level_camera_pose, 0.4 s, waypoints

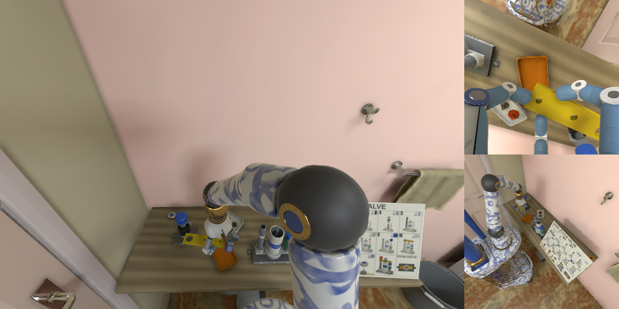R -47 618 347, -1 100 0, -99 -1 10, 38, tips 0 -23 131, 26 14 132, -26 14 132. Base. Camera 776, 0 55 83, 100 0 0
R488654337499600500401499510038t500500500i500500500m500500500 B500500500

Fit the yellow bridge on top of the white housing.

R523641343500600500400500497023t500503498i490497496m510498495
